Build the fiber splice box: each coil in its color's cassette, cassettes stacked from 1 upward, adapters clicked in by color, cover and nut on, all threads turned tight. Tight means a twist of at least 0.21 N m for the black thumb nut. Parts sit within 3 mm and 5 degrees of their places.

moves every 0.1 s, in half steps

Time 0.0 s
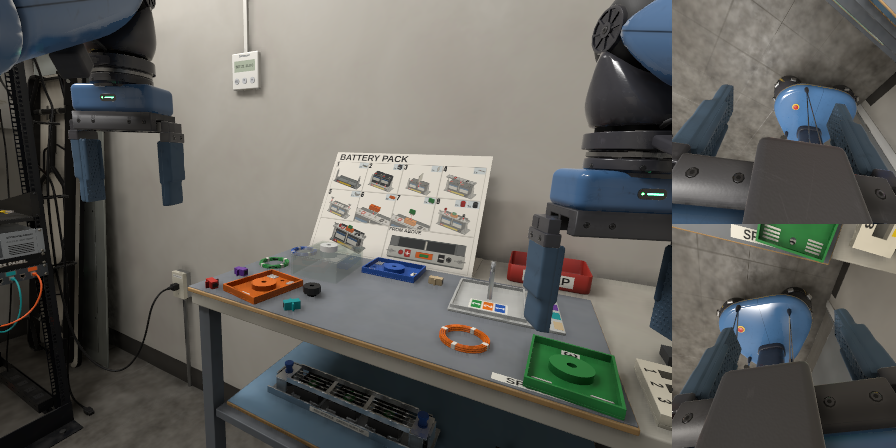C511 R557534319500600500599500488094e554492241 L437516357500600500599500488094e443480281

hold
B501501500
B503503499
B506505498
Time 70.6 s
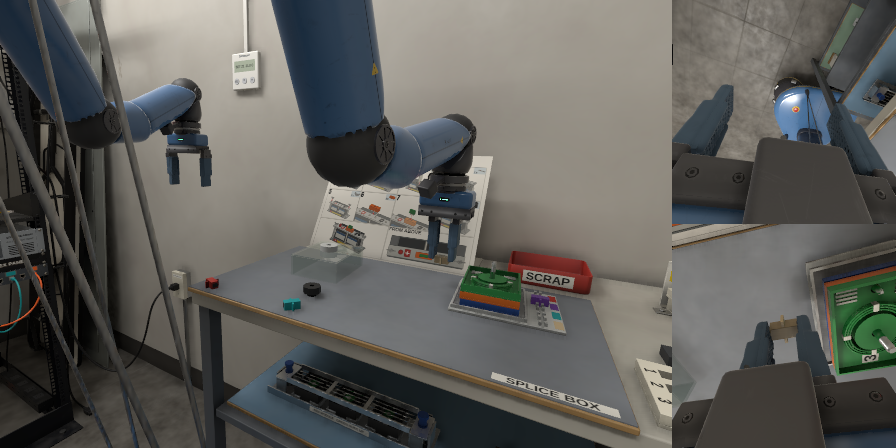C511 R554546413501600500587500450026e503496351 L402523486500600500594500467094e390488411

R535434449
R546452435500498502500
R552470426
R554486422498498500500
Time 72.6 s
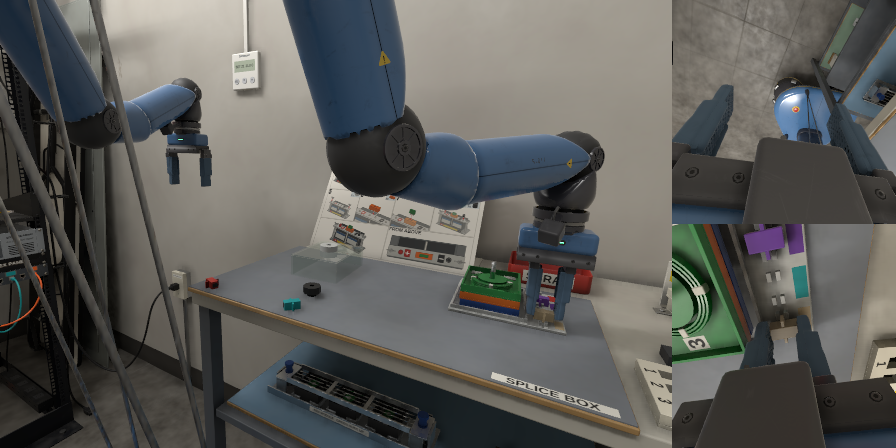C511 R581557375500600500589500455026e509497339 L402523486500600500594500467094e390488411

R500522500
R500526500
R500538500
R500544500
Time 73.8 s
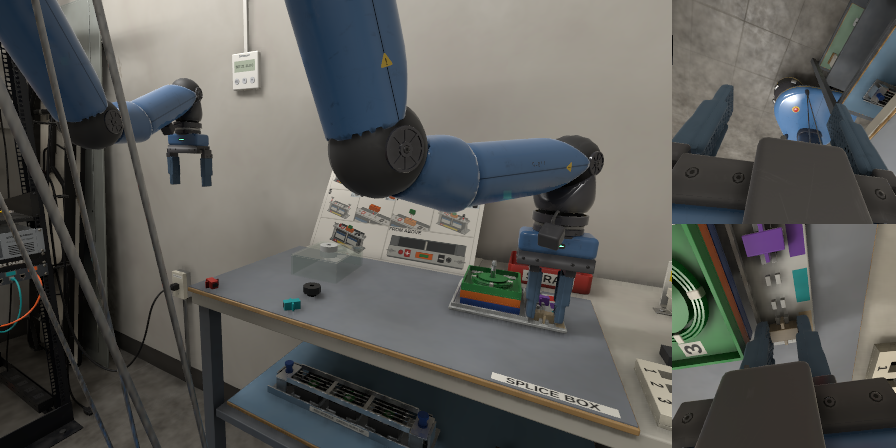C511 R581558375500600500589500455026e509497340 L402523486500600500594500467094e390488411

hold
hold
hold
R500500500
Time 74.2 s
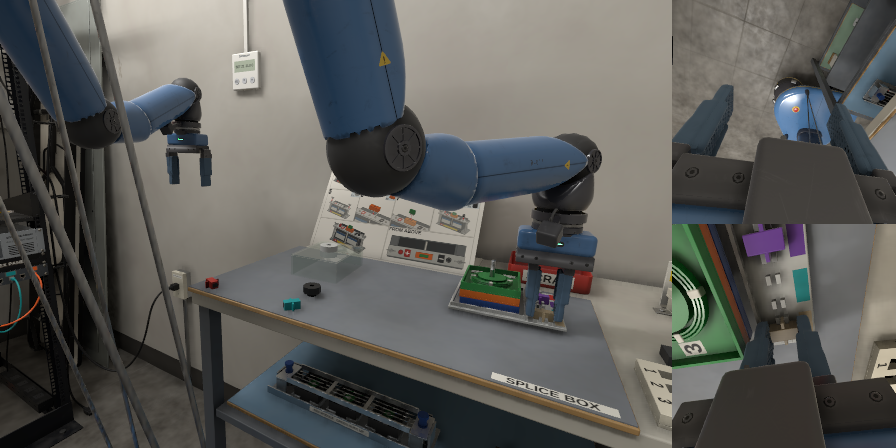C511 R581558375500600499589500455026e509497340 L402523486500600500594500467094e390488411

R500504500502498500510
R500502500502500500504
hold
hold
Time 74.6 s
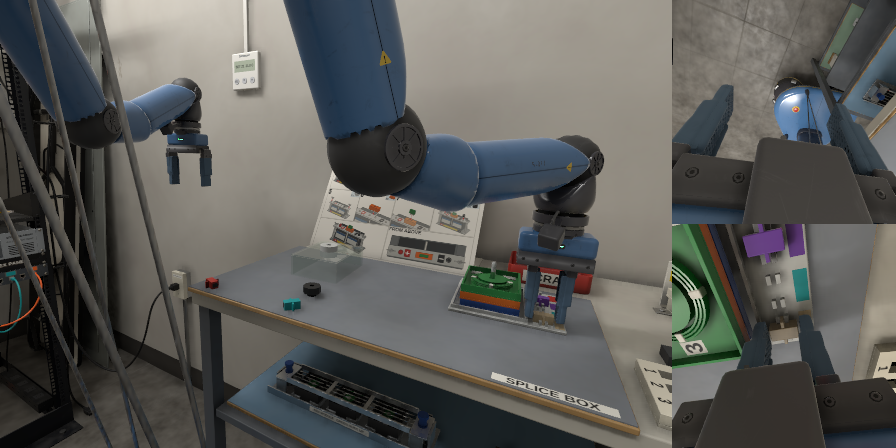C511 R581558375500600500589500455030e509497339 L402523486500600500594500467094e390488411

hold
hold
hold
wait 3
R498500500
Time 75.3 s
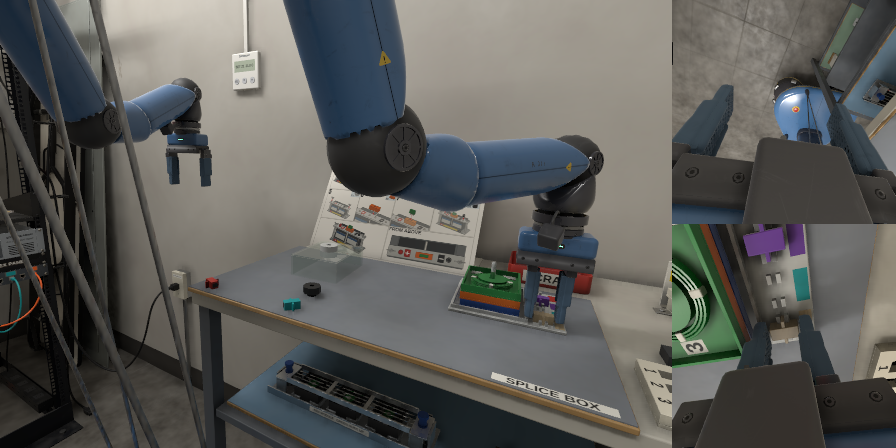C511 R581558375500600500589500455030e509497339 L402523486500600500594500467094e390488411

hold
hold
hold
R500484498
R500466498
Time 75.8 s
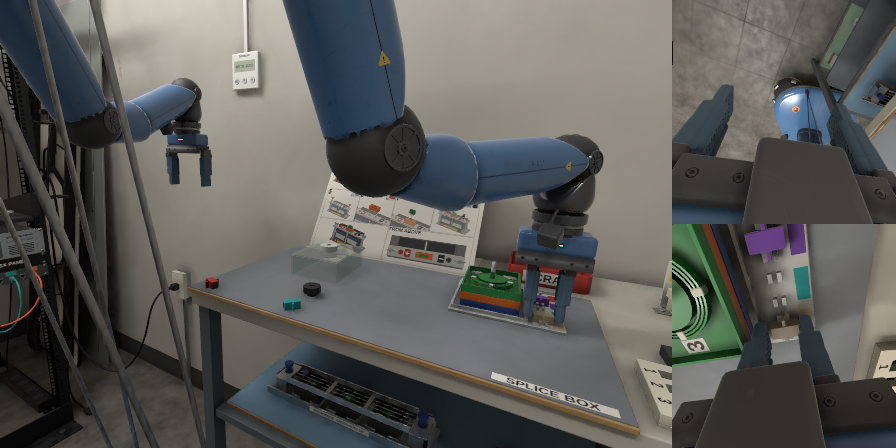C511 R581557375500600500589500455030e509497339 L402523486500600500594500467094e390488411

R500458500
R496458501500498500500
R477468502500494500500
R451480504500488500500
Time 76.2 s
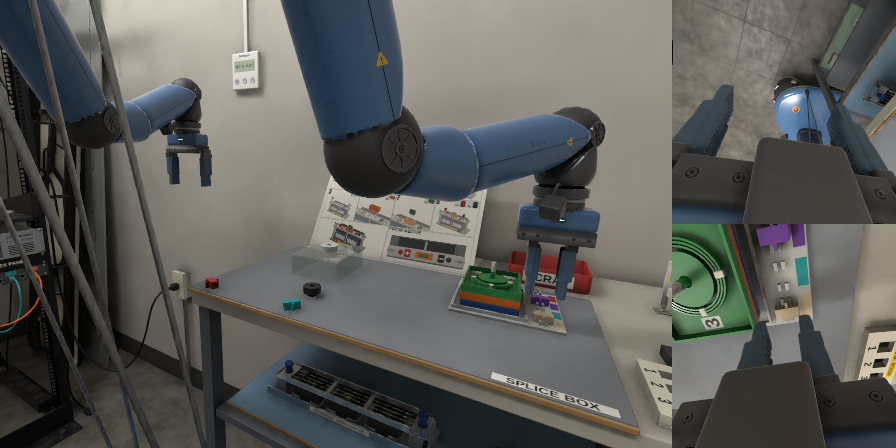C511 R579548375500600500590500457030e508497339 L402523486500600500594500467094e390488411

R424488507500482500500
R403492509500478500500
R393494510500476500500
R393496510500476500506
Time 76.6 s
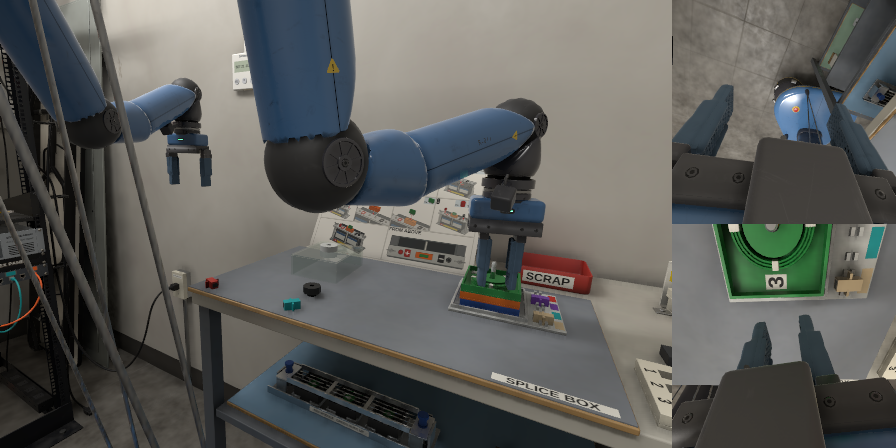C511 R559546377501600500596499472030e493501333 L402523486500600500594500467094e390488411

R395500510500474502500
R397500510500474502500
R395500510500476502500
R395502510500476500500
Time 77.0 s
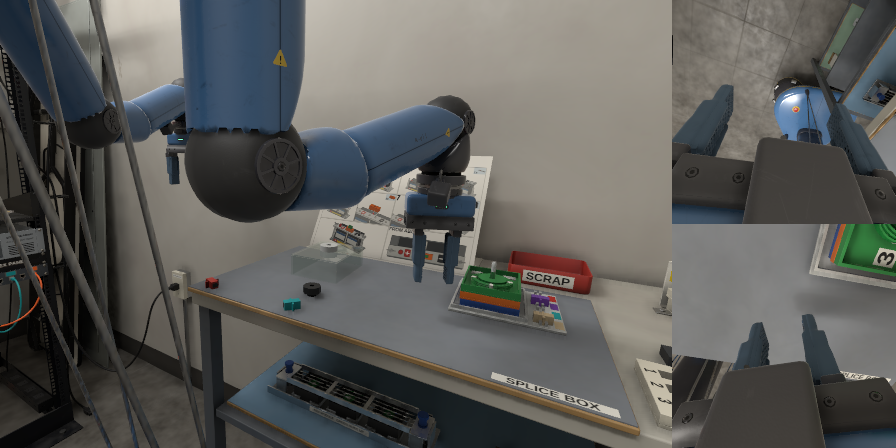C511 R535546379500600500600500491036e480501323 L402523486500600500594500467094e390488411

R392502512502474500500
R392502512502476502500
R395504510500476502500
R395506510500474502500
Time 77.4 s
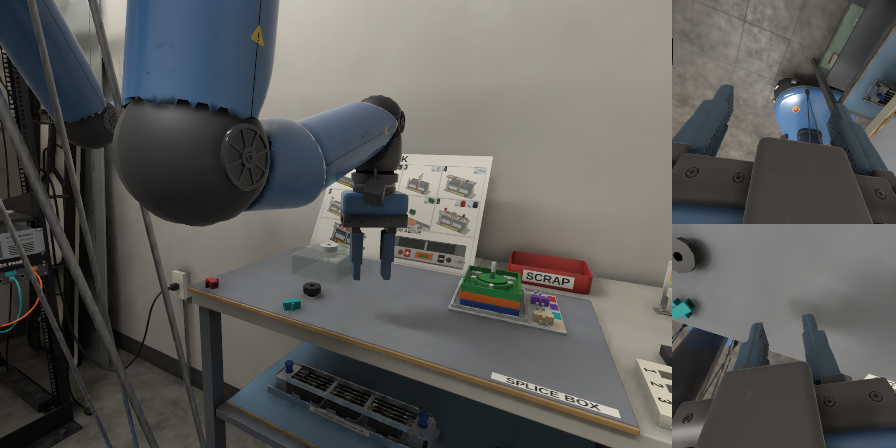C511 R512546381501600500599499510036e476499310 L402523486500600500594500467094e390488411

R394510512502476502500
R398514513502476502500
R411518511500478502500
R426522507500484502500
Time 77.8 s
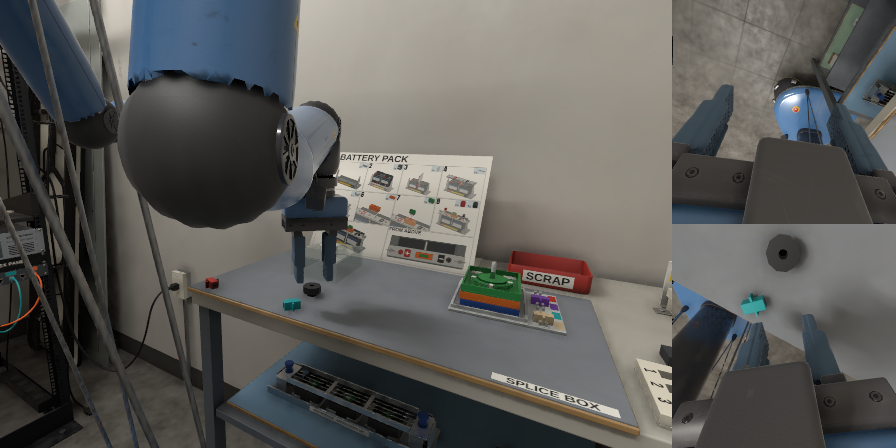C511 R490549383501600500596499528036e482498304 L402523486500600500594500467094e390488411

R452524506502490502500
R477520504
R491512503500498502500
hold
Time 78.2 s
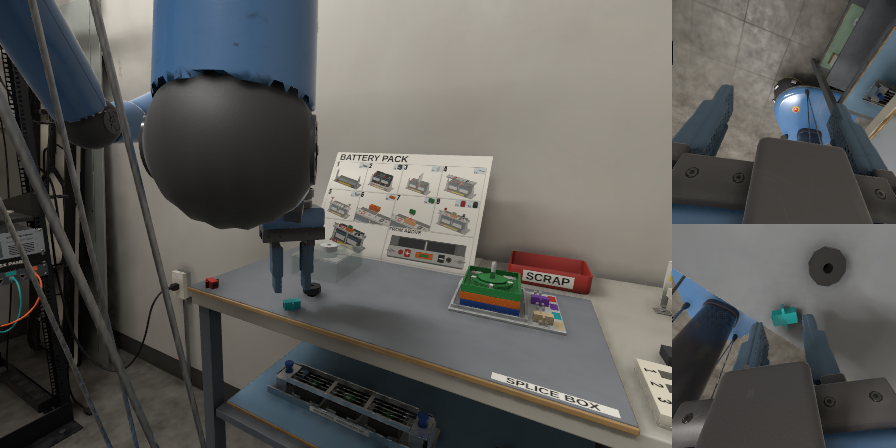C511 R483553384500600500594500533036e485498304 L402523486500600500594500467094e390488411

R500500502500500500500
R500500500
R500502500
R500514500
R500526500
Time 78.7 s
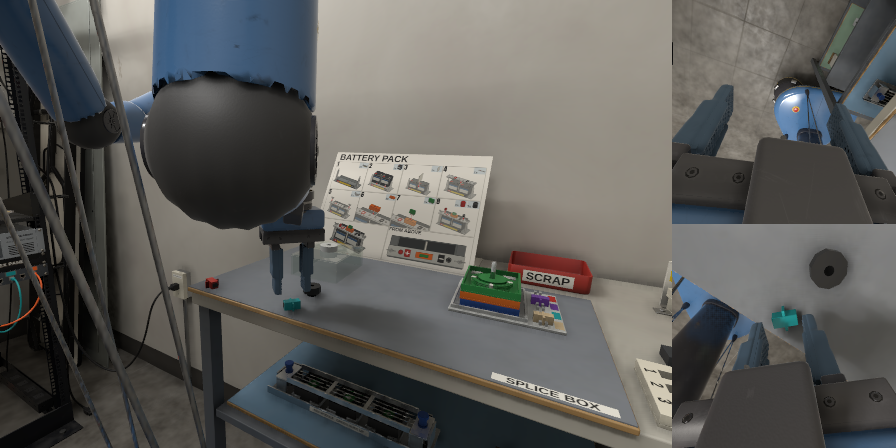C511 R483554384500600500594500533036e485498304 L402523486500600500594500467094e390488411

R500528500
R500524500
R500512500
hold
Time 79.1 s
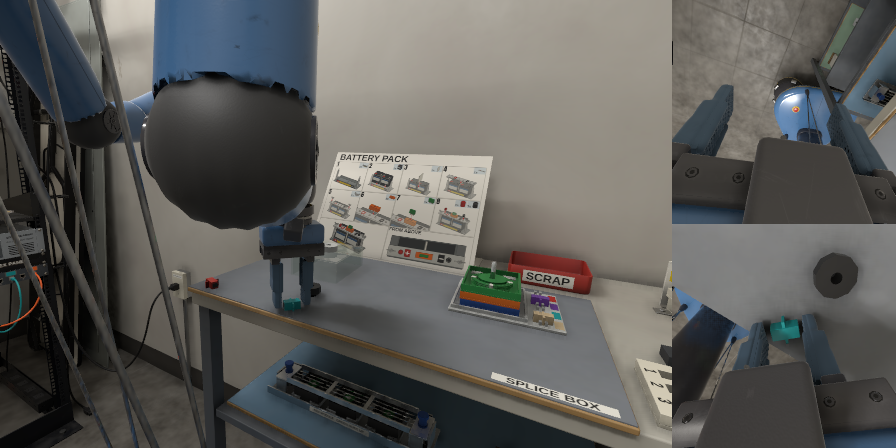C511 R483559384500600500594500533036e485498304 L402523486500600500594500467094e390488411

R500500498
R500500498500500500480
hold
hold
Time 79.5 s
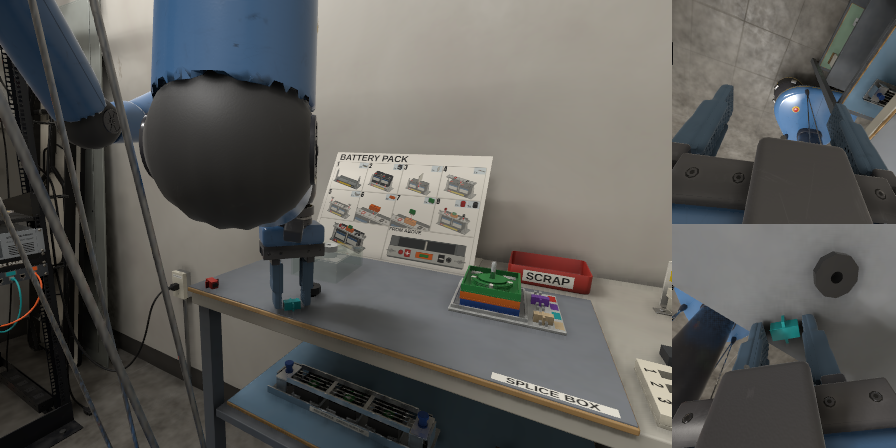C511 R483560384500600500594500533036e485498304 L402523486500600500594500467094e390488411

hold
hold
hold
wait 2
R500484500
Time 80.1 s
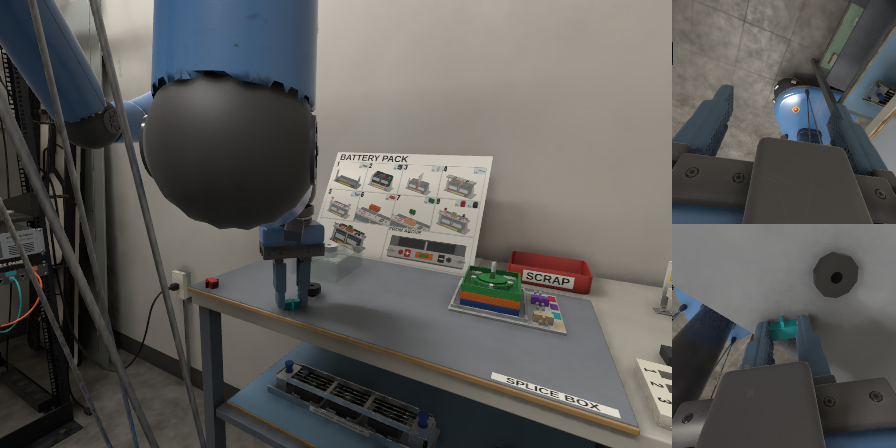C511 R483560384500600500594500533026e485498304 L402523486500600500594500467094e390488411

R502466500
R514444500500502500500
R528428501500506500500
R553442499500512500500
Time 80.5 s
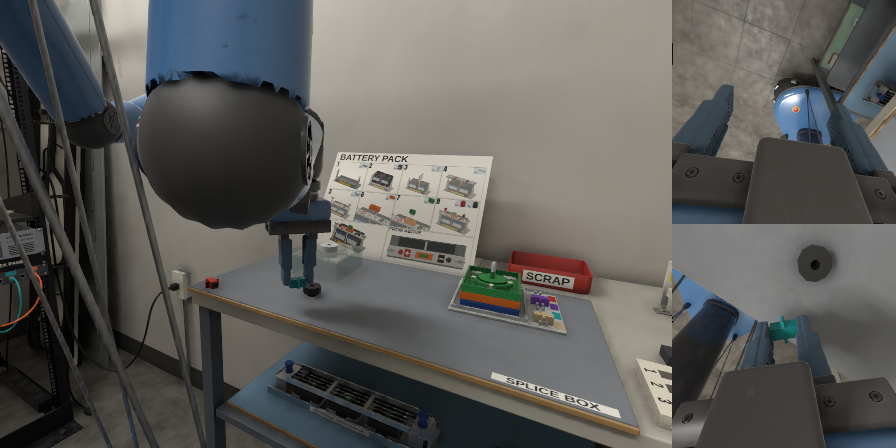C511 R486548384500600500595500531026e483498304 L402523486500600500594500467094e390488411

R577466499500518500500
R594486498498522498500
R600498499498522498500
R602502500500522498500
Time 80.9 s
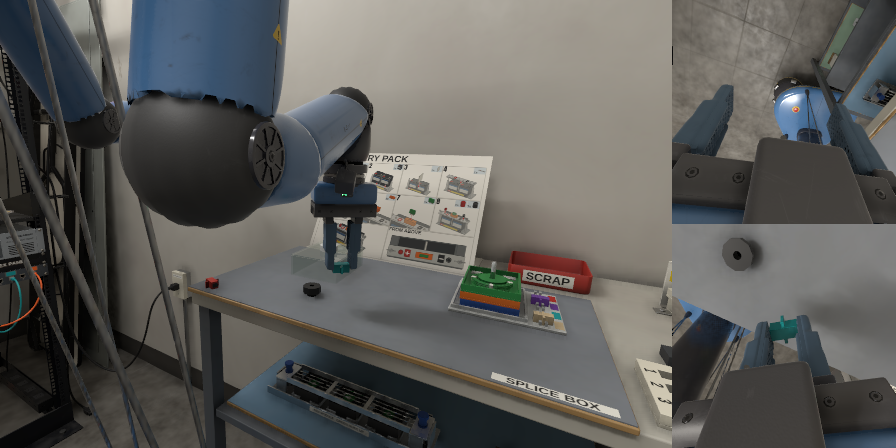C511 R505543384499600500599500516026e478500310 L402523486500600500594500467094e390488411

R602502500500524498500
R600500499498524498500
R600500497498522498500
R602502498500522500500
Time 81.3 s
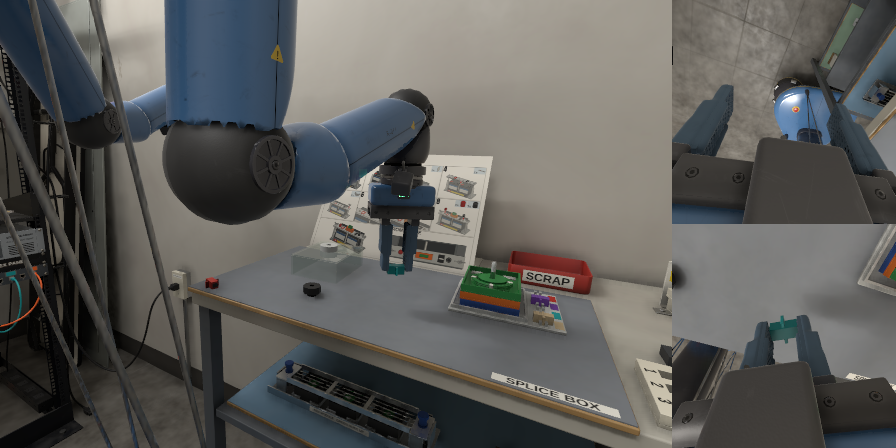C511 R527543384500600500600500499026e480501322 L402523486500600500594500467094e390488411

R602502500500524500500
R602500500498524498500
R602500500498522498500
R600500499500522498500
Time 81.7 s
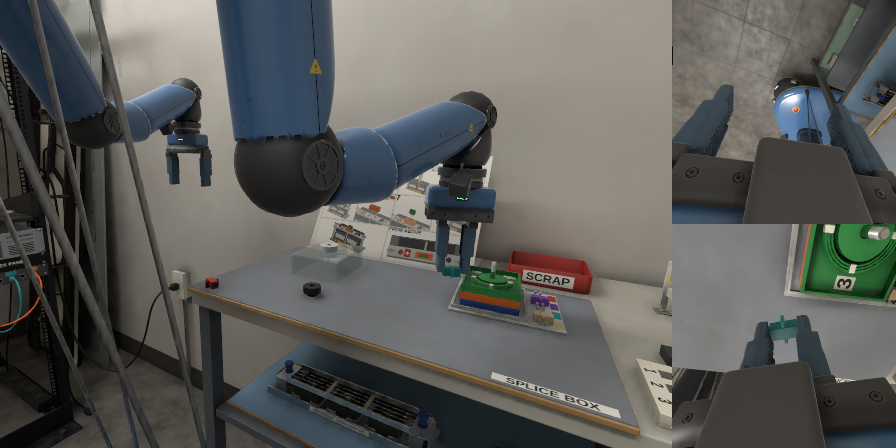C511 R550543384500600500598500481026e491501333 L402523486500600500594500467094e390488411

R600500499500524498500
R602500500500524500500
R600500499500522500500
R592508498500520498500
